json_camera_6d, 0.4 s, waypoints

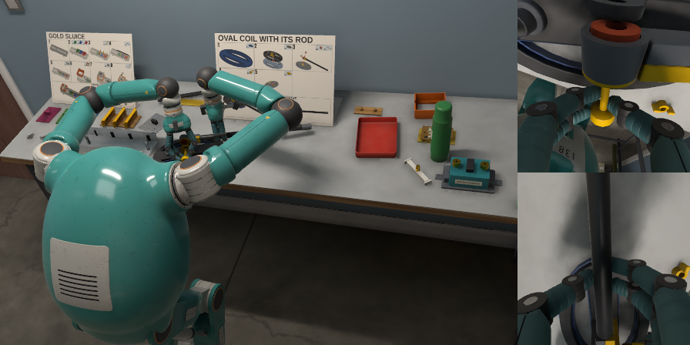R -128 -126 1863, 13 72 68, 9 67 -73, 12, tips 0 -16 144, 12 13 146, -12 13 146. L -246 -57 1828, 18 91 38, 98 -19 -2, 9, tips 0 11 146, 12 -9 146, -12 -20 146. Base. Camera 1234, -16 -71 -69
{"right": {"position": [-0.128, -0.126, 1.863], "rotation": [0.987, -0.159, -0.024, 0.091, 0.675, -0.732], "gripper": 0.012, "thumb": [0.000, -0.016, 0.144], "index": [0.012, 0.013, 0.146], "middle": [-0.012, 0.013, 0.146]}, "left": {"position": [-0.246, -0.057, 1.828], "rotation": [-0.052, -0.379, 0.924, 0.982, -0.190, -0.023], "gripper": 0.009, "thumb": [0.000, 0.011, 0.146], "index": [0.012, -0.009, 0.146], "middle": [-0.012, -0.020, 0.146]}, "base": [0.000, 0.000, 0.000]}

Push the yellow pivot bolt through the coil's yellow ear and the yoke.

{"right": {"position": [-0.125, -0.118, 1.871], "rotation": [0.987, -0.161, -0.026, 0.090, 0.675, -0.732], "gripper": 0.000, "thumb": [0.000, 0.013, 0.128], "index": [0.012, -0.012, 0.134], "middle": [-0.012, -0.010, 0.134]}, "left": {"position": [-0.246, -0.057, 1.829], "rotation": [-0.052, -0.379, 0.924, 0.981, -0.190, -0.022], "gripper": 0.000, "thumb": [0.000, 0.004, 0.143], "index": [0.012, -0.005, 0.145], "middle": [-0.012, -0.013, 0.144]}, "base": [0.000, 0.000, 0.000]}
